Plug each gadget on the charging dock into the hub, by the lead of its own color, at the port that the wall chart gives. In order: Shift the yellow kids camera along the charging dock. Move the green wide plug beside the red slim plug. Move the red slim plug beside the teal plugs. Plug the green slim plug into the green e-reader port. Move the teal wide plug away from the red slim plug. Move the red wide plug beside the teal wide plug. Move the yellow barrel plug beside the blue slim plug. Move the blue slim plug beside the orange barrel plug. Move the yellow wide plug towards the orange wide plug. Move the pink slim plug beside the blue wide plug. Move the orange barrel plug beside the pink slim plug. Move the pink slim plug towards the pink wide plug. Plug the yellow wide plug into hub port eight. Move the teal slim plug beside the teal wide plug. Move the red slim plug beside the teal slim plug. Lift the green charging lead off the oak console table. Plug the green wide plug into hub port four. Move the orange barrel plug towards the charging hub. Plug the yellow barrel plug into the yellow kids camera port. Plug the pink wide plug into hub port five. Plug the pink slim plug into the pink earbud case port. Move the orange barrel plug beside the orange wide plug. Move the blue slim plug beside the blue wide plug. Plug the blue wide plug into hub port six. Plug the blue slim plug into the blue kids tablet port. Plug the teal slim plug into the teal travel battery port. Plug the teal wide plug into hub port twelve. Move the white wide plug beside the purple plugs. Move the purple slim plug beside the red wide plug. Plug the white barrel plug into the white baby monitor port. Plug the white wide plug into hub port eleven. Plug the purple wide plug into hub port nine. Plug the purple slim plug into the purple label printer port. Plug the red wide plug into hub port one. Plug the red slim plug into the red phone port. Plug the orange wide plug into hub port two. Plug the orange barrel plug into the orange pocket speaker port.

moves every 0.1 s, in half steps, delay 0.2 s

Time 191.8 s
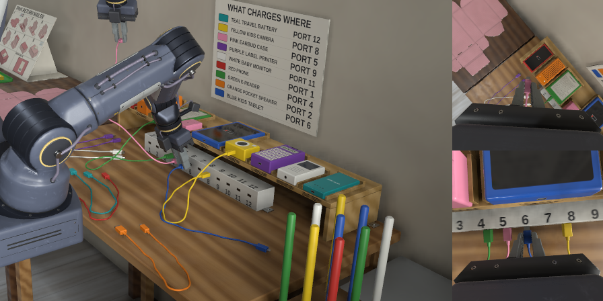C521 R482669652528593524565500424016e480571573 L427594717503593537600500491013e368531641

R524500517
R519500513
R518500511
R509500505
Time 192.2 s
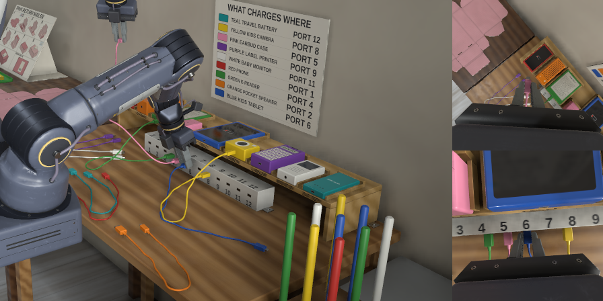C521 R483669653528593523565500424016e480573574 L427594716503593537600500491013e368531641

R499500496
R497500495
hold
hold
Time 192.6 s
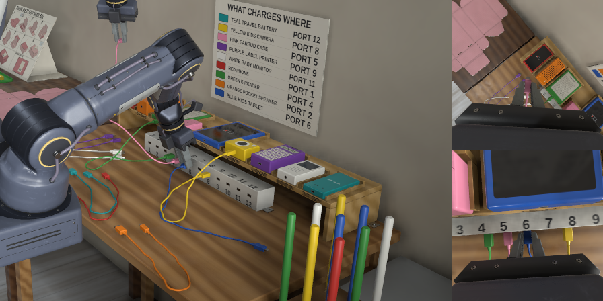C521 R483669653529593524565500424016e479572574 L427595717503593537600500491013e368531641

hold
hold
hold
R499498496500500500512
hold
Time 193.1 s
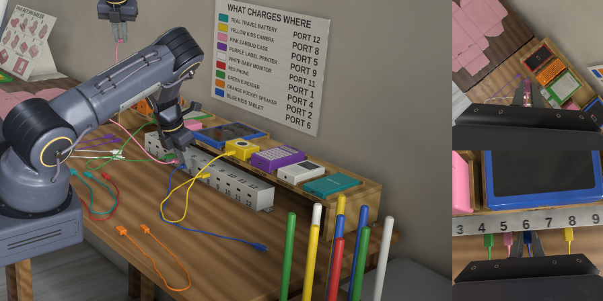C521 R483669653529592525565500424016e479572574 L427594717503593537600500491013e368531641

hold
hold
R499498498
hold
R495486496e504500495
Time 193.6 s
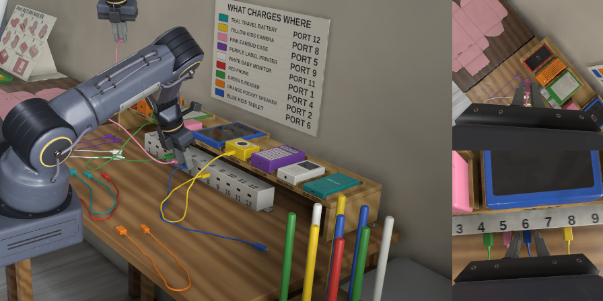C521 R483669653529592525565500424028e479571574 L427594717503593537600500491013e368531641

R492464492
R485436486500500500497
R480414482
R483406471500504500500
R494410453500510500500e493444448
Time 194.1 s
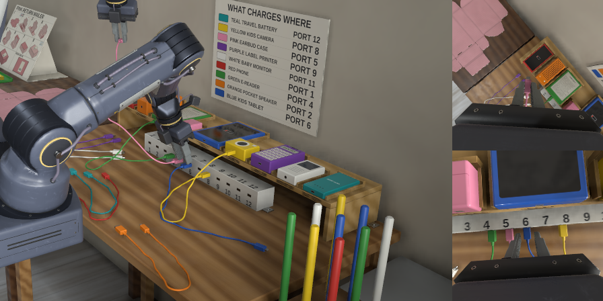C521 R482662651529592525565500424028e479567571 L427594717503593537600500491013e368531641

R513432431500520500500e498450439
R539460403501534498500e500452430
R556486387501540496500e500458430
R562496380501542496500e499464429
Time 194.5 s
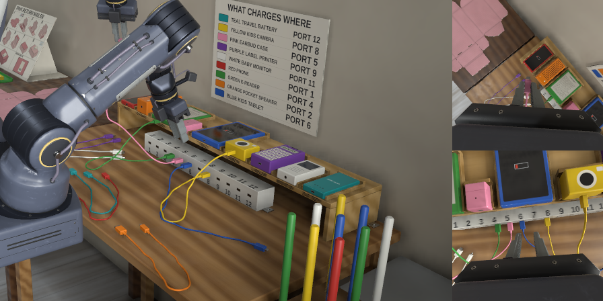C521 R480644642531592523559500419025e477555560 L427594717503593537600500491013e368531641

R561500382501544496500e496470432
R564500381501544496500e493474434
R564500379501544496500e490474437
R562498380499544496500e489478441
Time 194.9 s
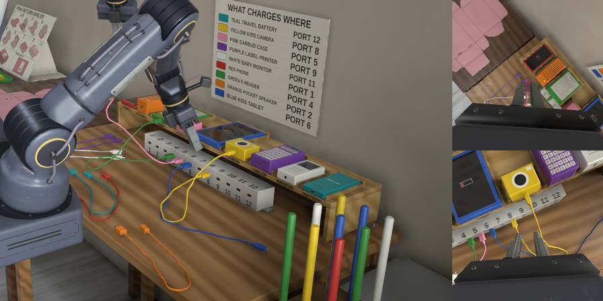C521 R492643619539591514533500405025e476547545 L427595717503593537600500491013e368531641

R559498381499544496500e489482447
R562498380499544496500e489484449
R561498384499542496500e488488453
R562500380499544496500e489492458
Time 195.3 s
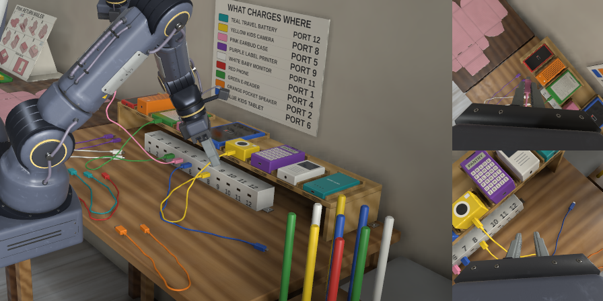C521 R506643593544590500501500400025e474541532 L427594717503593537600500491013e368531641

R557508389497544495500e496498468
R553522398497544495500
R539546426497538495500
R521570460499532496500
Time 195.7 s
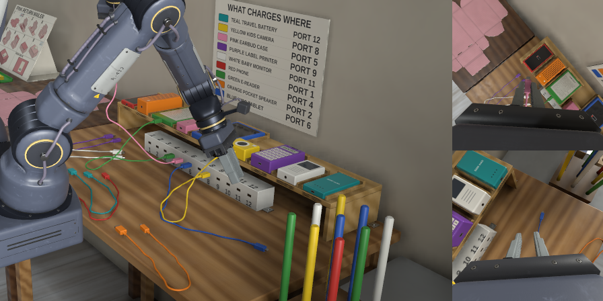C521 R518643569545588486470500405025e472539523 L427594716503593537600500491013e368531641

R506578485499524498500
R499572498499518498500
R498550499499512498500
R498522499
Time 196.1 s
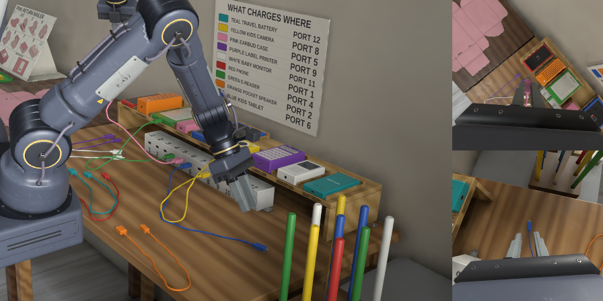C521 R524656559542587474448500415025e479546526 L427594717503593537600500491013e368531641

hold
hold
R498498499500500500500
R505508495
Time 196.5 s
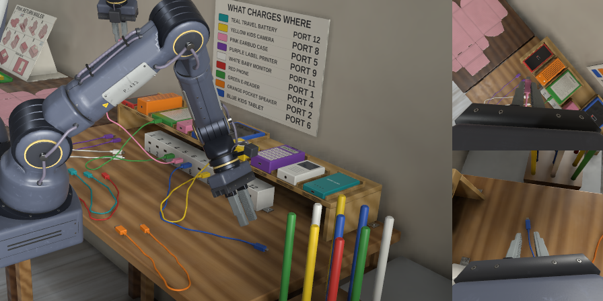C521 R524663559541586471443500418025e483551530 L427594716503593537600500491013e368531641

R516526486500502500500
R525538478e526532497
R525540478500502500500
R519536482
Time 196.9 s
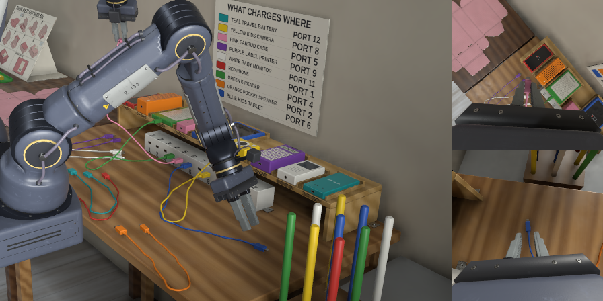C521 R526667557541586471443499418025e484552531 L427594717503593537600500491013e368531641

R516534486
R511524491
R505510495
hold
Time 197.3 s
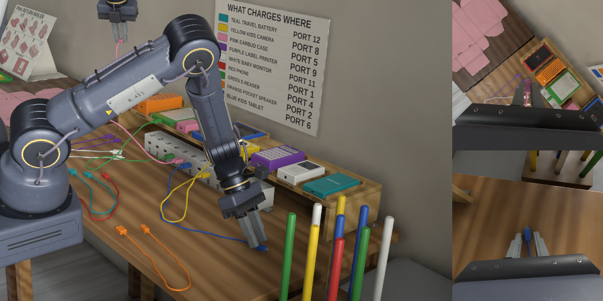C521 R531675554540587470442499418025e489558530 L427594716503593537600500491013e368531641

hold
R498498499500500500475
hold
hold
hold
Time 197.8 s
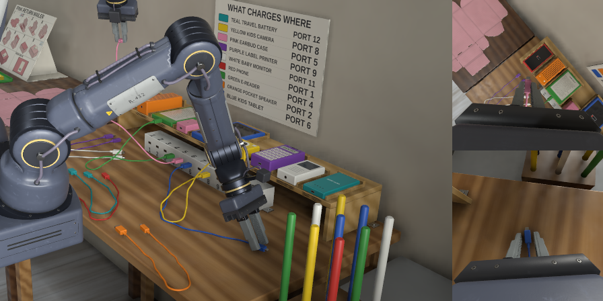C521 R531675553541587471442499418025e489559531 L427594716503593537600500491013e368531641

hold
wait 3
R478484496501496498500
R458466493501492498500
R442450491500488500500
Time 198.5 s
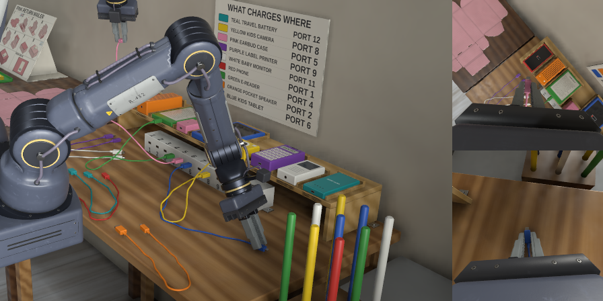C521 R531675553541587471442499418012e489559531 L427594716503593537600500491013e368531641

R433444488499486502500
R428442489500486500500
R425438492500484500500
R423432502500482500500
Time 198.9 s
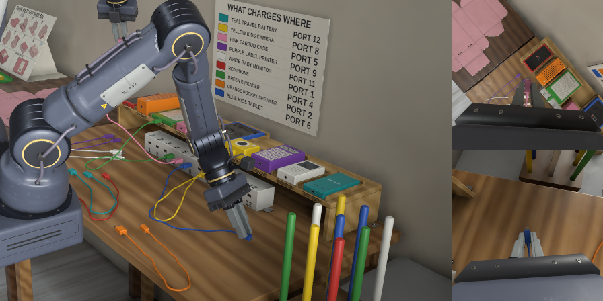C521 R521667552543586474449500414012e482550527 L427594716503593537600500491013e368531641

R423428510499480502500
R419424522499478502500
R417422529499476502500
R416420533500474500500
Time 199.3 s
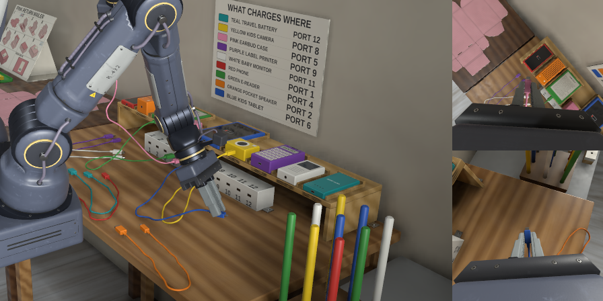C521 R505653552546586480461500408012e469537521 L427594716503593537600500491013e368531641

R414418535500474500500
R416420535499474502500
R419422540499474502500
R428426559499472502500
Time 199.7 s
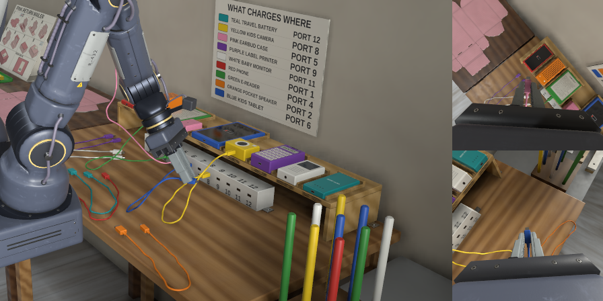C521 R488636559549586489478500402012e451528513 L427594717503593537600500491013e368531641

R441438579499470502500
R458452601499472502500
R472464611500474500500
R478468618502472501500
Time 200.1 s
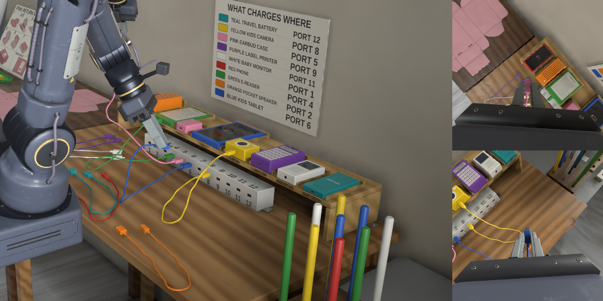C521 R473621571550586499498500400012e441525508 L427594716503593537600500491013e368531641

R479470616502472501500e555516573
R479470616502472501500
R483476616500474500500
R492496612500472500500
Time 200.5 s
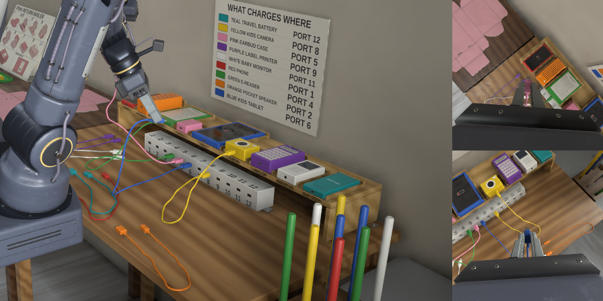C521 R468614594549587508517500402012e452527521 L427594717503593537600500491013e368531641

R504522607502470501500
R521554591502472501500
R532580573502474501500
R541594563502474501500e548554561
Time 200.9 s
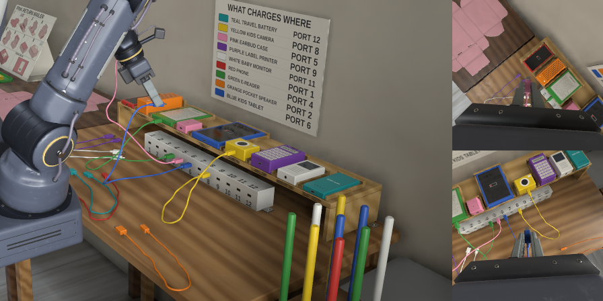C521 R467614618546587517537499407012e460533539 L427594717503593537600500491013e368531641

R541596561502474499500e548560559
R539592560502476499500
R540590559502478501500
R542572553502482501500
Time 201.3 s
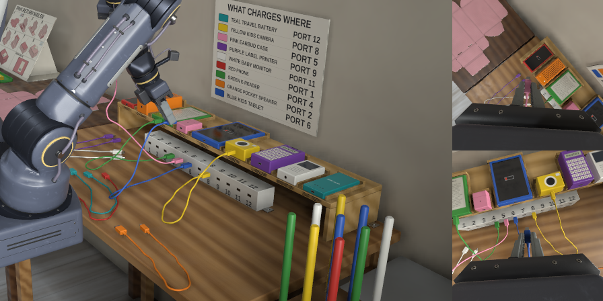C521 R474632633542587526553499415012e470543552 L427594717503593537600500491013e368531641

R544552545502488501500
R543532539500494500500
R541520534
R526508519
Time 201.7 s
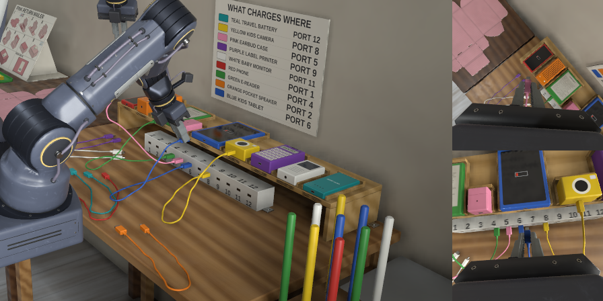C521 R483647645538587531563500423012e476555562 L427594717503593537600500491013e368531641

hold
hold
hold
hold
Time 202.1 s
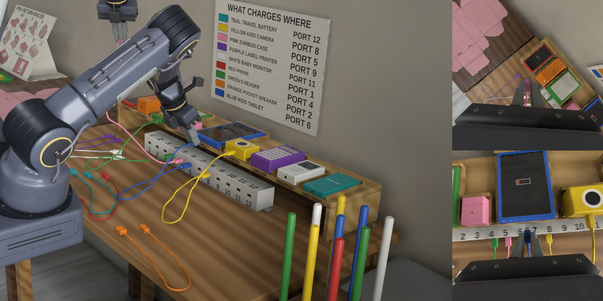C521 R488650650538587531564500423012e477559565 L427594717503593537600500491013e368531641

R508496502
R514494508
R516496511
R514498510e510516503
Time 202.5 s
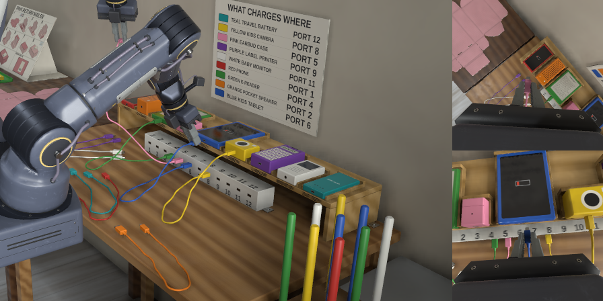C521 R490650651538587531564500423012e478559565 L427594717503593537600500491013e368531641

R514498510
R518498511
R521498514
R522500516
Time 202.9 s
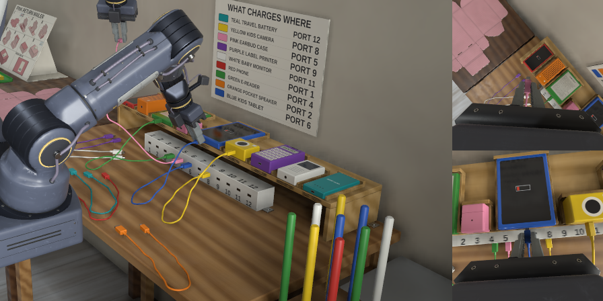C521 R492649652537588530564500423012e479561565 L427594716503593537600500491013e368531641

R519498513
R518500511
R509500505505500495500
R502500499
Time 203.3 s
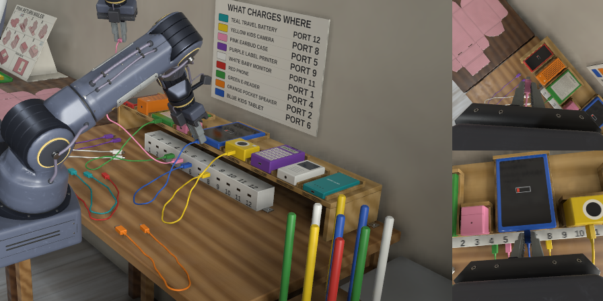C521 R493649653536589529564499423012e479563566 L427594716503593538600500491013e368531641

R501498498
R501498498
R501498498
hold
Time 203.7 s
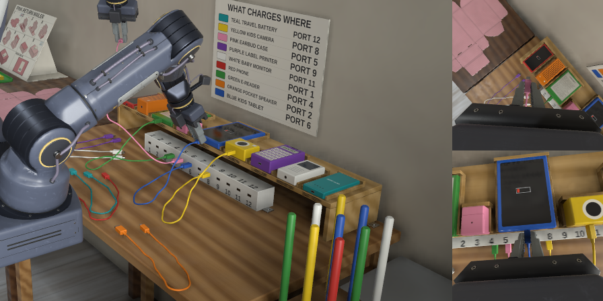C521 R493650653538587531564500423012e479562566 L427595717503593537600500491013e368531641

R501498498500500500512
hold
hold
R501498498502500499500
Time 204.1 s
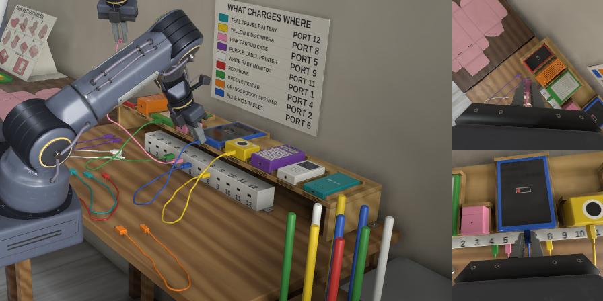C521 R493650653537587531564500423012e479562566 L427594717503593537600500491013e368531641

hold
hold
R497496497
R489478493500498500500
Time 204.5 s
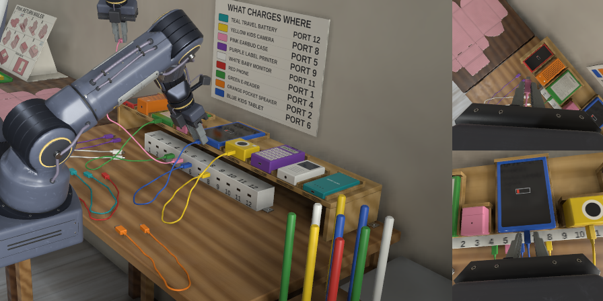C521 R493649653538587532564500423024e479561566 L427594717503593537600500491013e368531641

R478460490498494501500
R444458485497474503500
R408474481495452505500
R383488481492438506500e507490473
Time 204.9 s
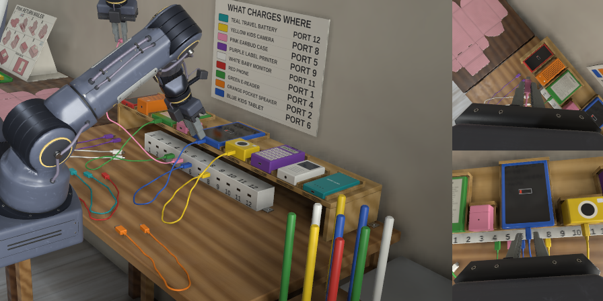C521 R490644652536587532567500426024e478559564 L427594717503593537600500491013e368531641

R376496483490432506500e513504483
R372502482490430506500e512510495
R372502482491430504500e507512504
R368502481489428503500e506518516
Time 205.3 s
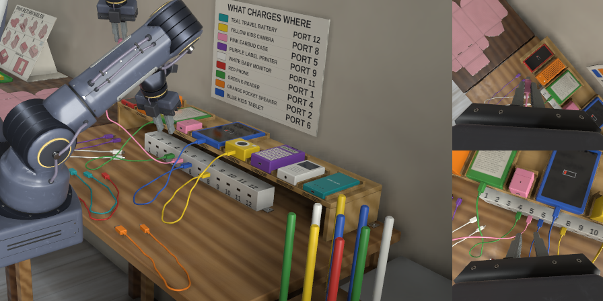C521 R466642649517590539593499462024e479556558 L427594717503593537600500491013e368531641

R372500482489428501500e503524528
R374500482490430499500e496524538
R372504482490430499500e488528551
R384516483490434497500e484534558
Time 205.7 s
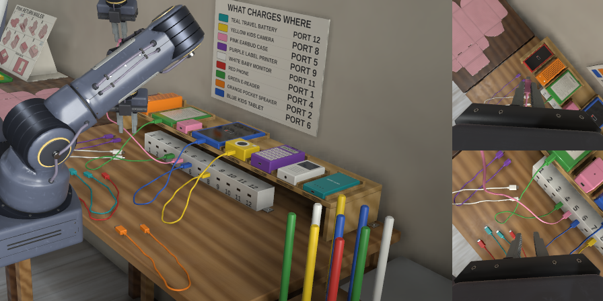C521 R439642645496593535599500513024e479558561 L427594717503593537600500491013e368531641

R405534484491438495500e483544562
R439558490493450496500
R472576495496464499500
R493576496498476499500
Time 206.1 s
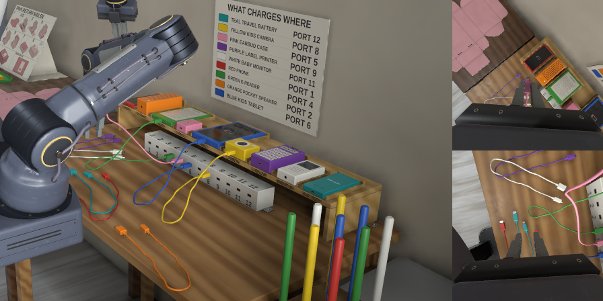C521 R417647642484596524583500556024e476565572 L427595717503593537600500491013e368531641

R499560498499484498500
R499534498
R499510498500498500500
hold
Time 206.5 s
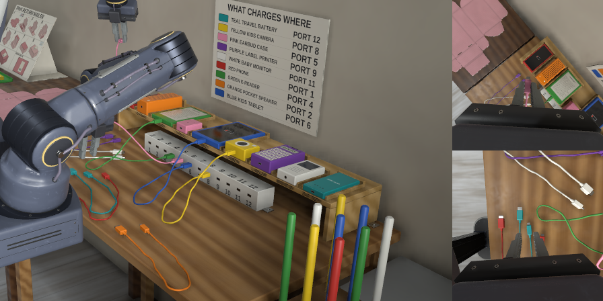C521 R415662642482597519572500569024e476574579 L427595717503593537600500491013e368531641

hold
hold
hold
R502520501500498500500e505520505
R503542503e505534512
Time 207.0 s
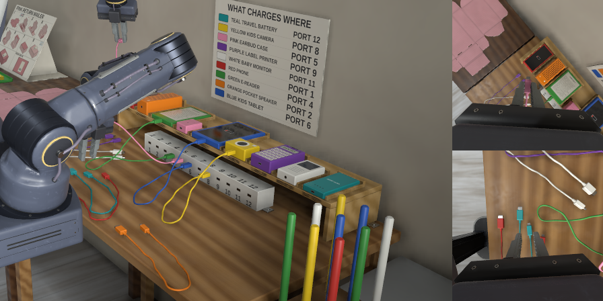C521 R415662642482597519572500569024e476575580 L427594717503593537600500491013e368531641

R503550505
R501544504
R497538503
R495532505
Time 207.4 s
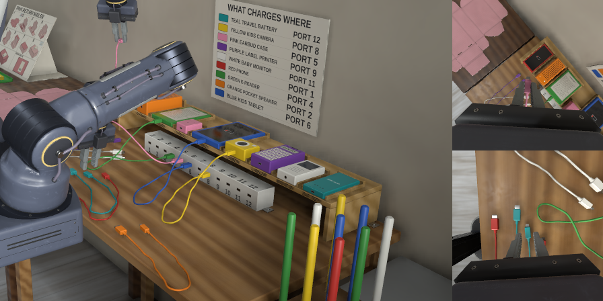C521 R415671643481597518571500570024e476580582 L427595717503593537600500491013e368531641

R496518501
hold
R501498498
R501498498500498500476
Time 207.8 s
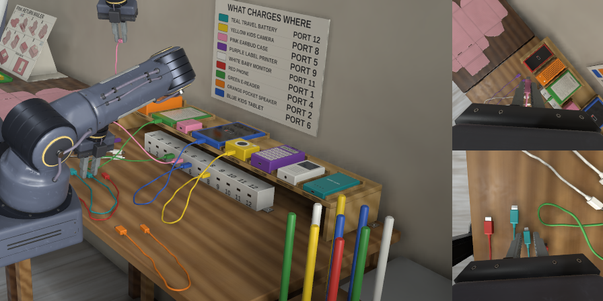C521 R415676644482597518571500570024e475584584 L427595717503593537600500491013e368531641

hold
hold
hold
hold
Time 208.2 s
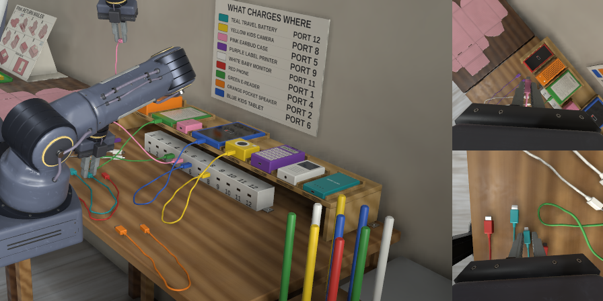C521 R415676644481597518571500571013e475584584 L427594717503593537600500491013e368531641

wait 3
R503476490502506501500
R507452483502514501500
R511432476500518500500e509450467
R512420470498522499500e509444461
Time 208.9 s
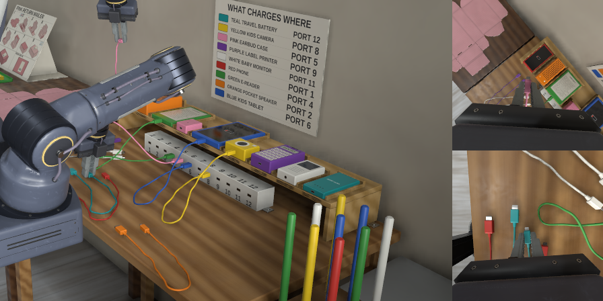C521 R415675644482596519572500569012e476582584 L427595717503593537600500491013e368531641

R513416466498524499500e508440455
R516414465500526500500e506436448
R523422454500534500500e505432437
R533424441500546500500e500424423
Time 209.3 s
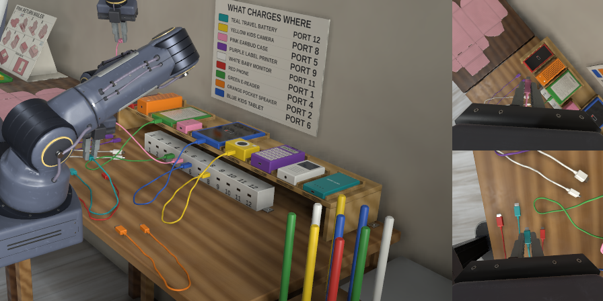C521 R418659638485597521582500557012e477570575 L427594717503593537600500491013e368531641

R542434429500554500500e497424412
R548438422500560500500e490424400 L500496494
R549442418498562499500e481428395 L509494475500504500500
R549442418498562499500e471432393 L518490455500506500500
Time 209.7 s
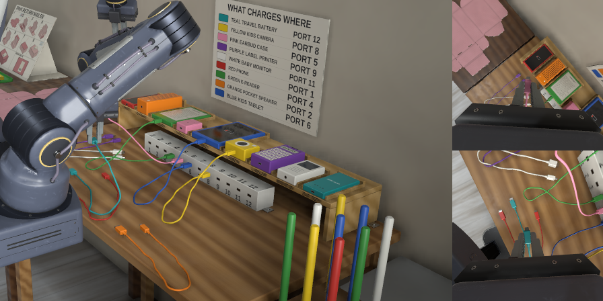C521 R424643627492596526595500530012e477554560 L427594717503593537600500491013e368531641

R552442417498564499500 L529486433500510500500
R551444419500562500500 L534482420500512500500
R551448419500564500500 L536484414500512500500
R553454419500566500500 L534484414500512500500
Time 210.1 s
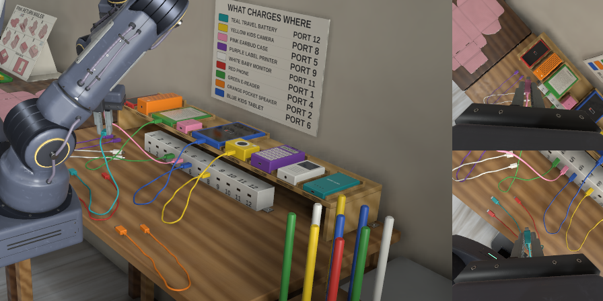C521 R435631610504596526599500485012e471539537 L430593709505593537599500487013e366529638

R556472424499566502500 L535484416500512500500
R557490426498566501500 L535484418500512500500
R559500427498568499500 L537488417500512500500
R559502429501566498500 L540494415500514500500
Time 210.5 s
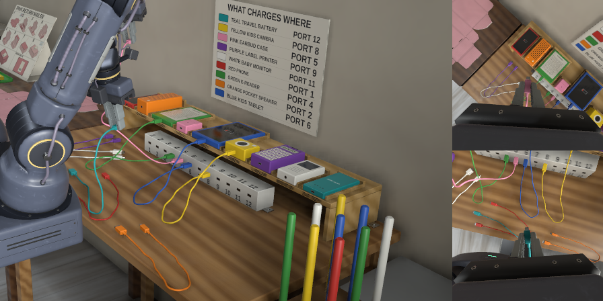C521 R446622594515596522581500442012e454529514 L438590691508593537598500478013e364527633

R559502429500566500500 L546506413500516500500
R559502429500566500500 L554520409498516499500
R558504431498566499500 L561530407498518499500
R554504432498564499500 L563536405500520500500
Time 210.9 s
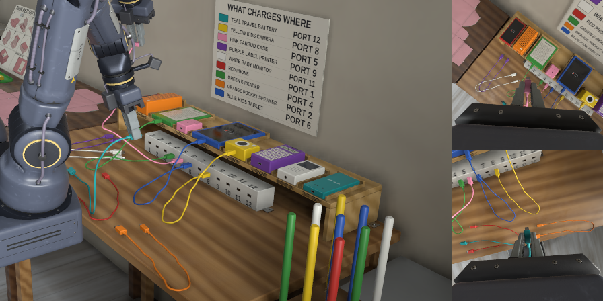C521 R458623578523597512544501410012e439525505 L447589673512592536595500469013e365525629

R545502442498554499500 L563538405500520500500
R532500457501538498500 L560538409500518500500
R517500476501522498500 L560542409500520500500
R505500491 L556550418501522498500
